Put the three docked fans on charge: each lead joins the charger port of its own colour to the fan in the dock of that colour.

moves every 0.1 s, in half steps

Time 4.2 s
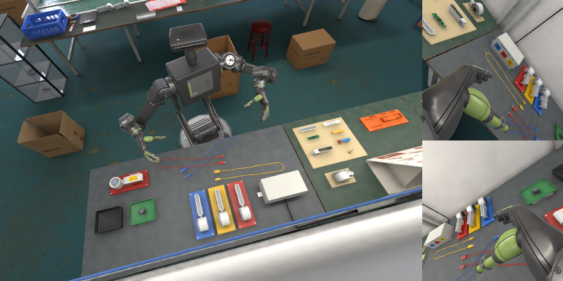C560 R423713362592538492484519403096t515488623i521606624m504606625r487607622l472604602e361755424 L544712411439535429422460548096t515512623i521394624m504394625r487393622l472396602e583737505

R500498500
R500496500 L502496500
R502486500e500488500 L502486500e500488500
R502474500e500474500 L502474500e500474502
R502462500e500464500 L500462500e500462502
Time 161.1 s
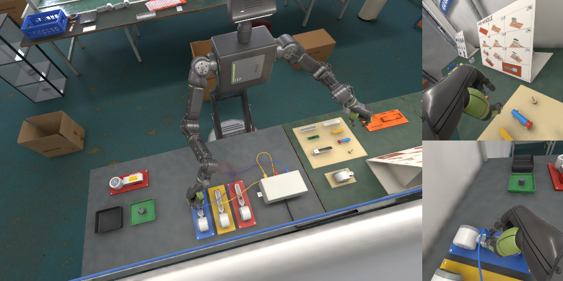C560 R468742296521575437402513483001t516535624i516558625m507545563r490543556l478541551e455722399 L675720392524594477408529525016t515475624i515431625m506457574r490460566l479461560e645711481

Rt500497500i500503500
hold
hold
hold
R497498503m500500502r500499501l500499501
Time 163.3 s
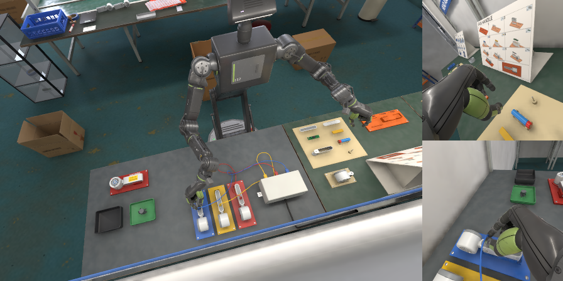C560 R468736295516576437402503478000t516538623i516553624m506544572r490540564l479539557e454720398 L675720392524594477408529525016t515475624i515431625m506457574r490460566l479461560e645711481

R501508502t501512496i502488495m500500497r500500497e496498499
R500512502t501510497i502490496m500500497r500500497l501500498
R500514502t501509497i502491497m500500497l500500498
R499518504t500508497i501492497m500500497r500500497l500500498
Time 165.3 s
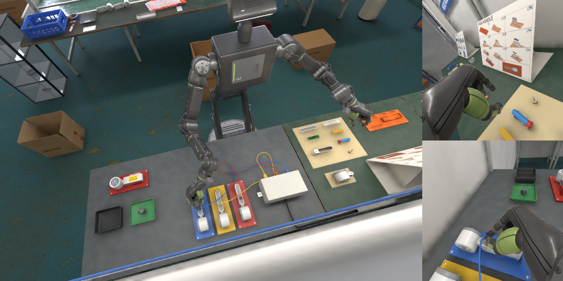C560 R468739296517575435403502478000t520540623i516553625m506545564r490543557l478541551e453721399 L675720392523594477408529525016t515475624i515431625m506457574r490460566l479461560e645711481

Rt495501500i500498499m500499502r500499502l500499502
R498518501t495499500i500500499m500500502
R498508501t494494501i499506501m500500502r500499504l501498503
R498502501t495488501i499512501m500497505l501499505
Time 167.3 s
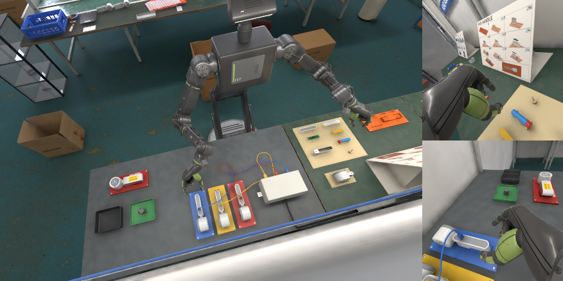C560 R462735317516576437403503478043t515507625i515587626m506544575r490540566l479539560e442725412 L675720392523594477408529525016t515475624i515431625m506457574r490460566l479461560e645711481

R454460581e439490552
R443450585e430480556
R435440576
R430434563
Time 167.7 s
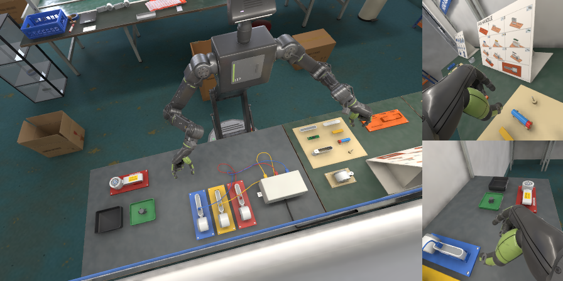C560 R450724334516576437403502478046t515505624i515588626m506544575r490540566l479539560e428721424 L675720392524594477408529525016t515475624i515431625m506457574r490460566l479461560e645711481

R432438547
R438446532
R451462522
R464474520e480484522
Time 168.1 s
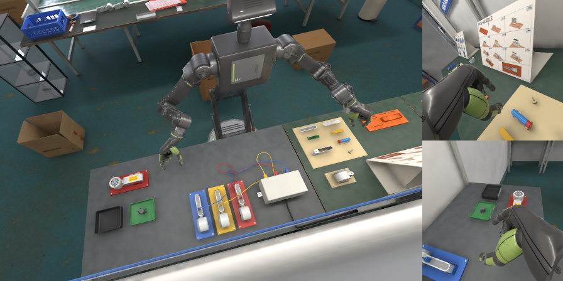C560 R438714341516576437403502477046t515505624i515588626m506544575r490540566l479539560e420716431 L675720392524594477408529525016t515475624i515431625m506457574r490460566l479461560e645711481

R481486512
R493496504
hold
hold
hold
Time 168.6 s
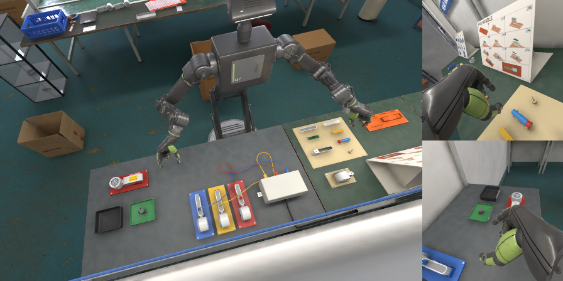C560 R436713342516576437403502478046t515505624i515588626m506544575r490540566l479539560e418715433 L675720392524594477408529525016t515475624i515431625m506457574r490460566l479461560e645711481

hold
R500498500500500498500
R500500500
hold
hold
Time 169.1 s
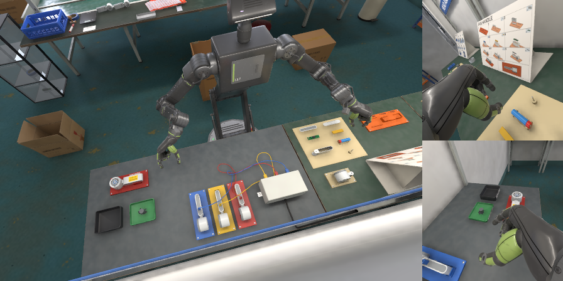C560 R436713341517576437403503478046t515505624i515588626m506544575r490540566l479539560e418715433 L675720392524594477408529525016t515475624i515431625m506457574r490460566l479461560e645711481

hold
hold
hold
hold
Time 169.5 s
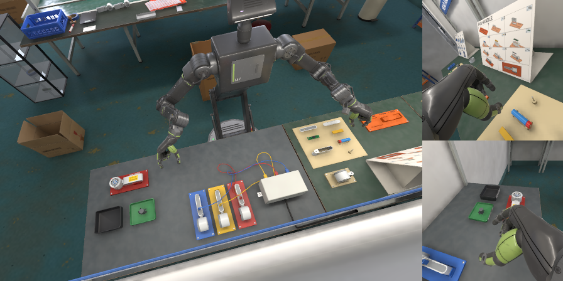C560 R436713341517576437403503478046t515505624i515588626m506544575r490540566l479539560e418715433 L675720392524594477408529525016t515475624i515431625m506457574r490460566l479461560e645711481

hold
hold
hold
hold
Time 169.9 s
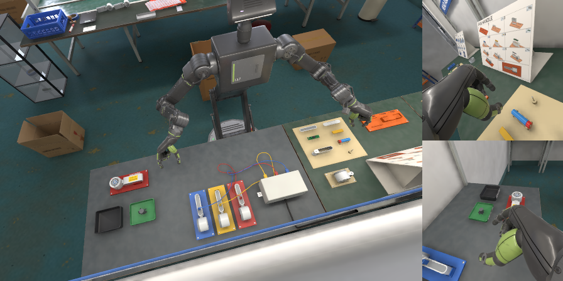C560 R436713341517576437403503478046t515505624i515588626m506544575r490540566l479539560e418715433 L675720392524594477408529525016t515475624i515431625m506457574r490460566l479461560e645711481

done
